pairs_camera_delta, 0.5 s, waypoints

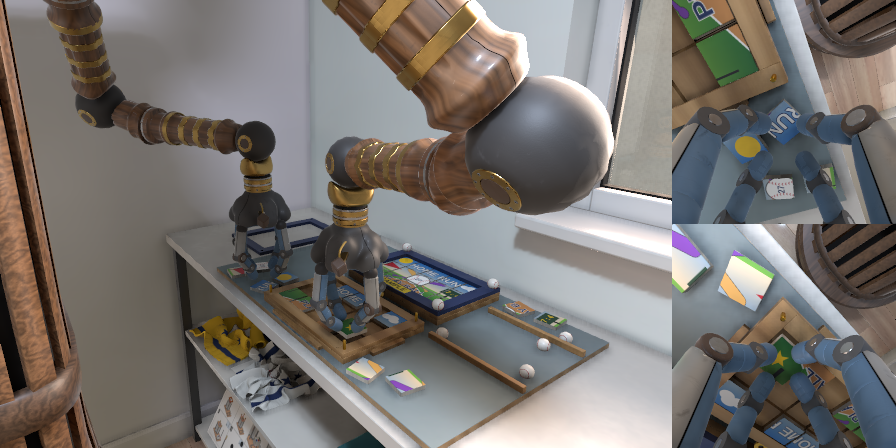R 23 169 861, -1 95 30, -57 -25 78, 28, tips 0 -24 177, 24 0 178, -1 24 177, -27 -2 178. L -164 97 1081, 1 95 31, -54 27 -80, 43, tips 0 32 179, 32 0 179, 0 -31 179, -32 0 179. Base. Camera 488, 0 -95 -31

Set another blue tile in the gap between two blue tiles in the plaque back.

R: position x=-1 y=+5 z=+0 rotation rx=+0.3 ry=+0.1 rz=-0.3 grip=-14 thumb thumb_x=+0 thumb_y=+12 thumb_z=-6 index index_x=-20 index_y=+0 index_z=-11 middle middle_x=+1 middle_y=-19 middle_z=-11 ring ring_x=+21 ring_y=+1 ring_z=-11 | L: position x=+1 y=+13 z=+2 rotation rx=+0.2 ry=-0.1 rz=+0.2 grip=+1 thumb thumb_x=+0 thumb_y=+0 thumb_z=+0 index index_x=+0 index_y=+0 index_z=+0 middle middle_x=+0 middle_y=+0 middle_z=+0 ring ring_x=+0 ring_y=+0 ring_z=+0 | base forward=+0 left=+0 turn_left=+0.0
